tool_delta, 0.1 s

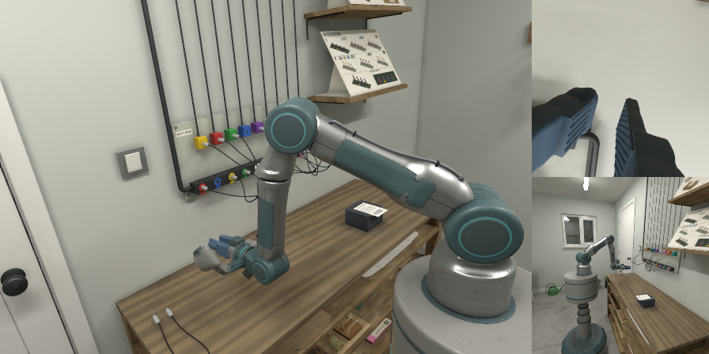R -210 537 883, -71 10 69, -70 -14 -70, 21. Base. Camera 716, -3 35 94, 100 9 0

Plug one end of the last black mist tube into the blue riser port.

R528540499500518504500 B500500500
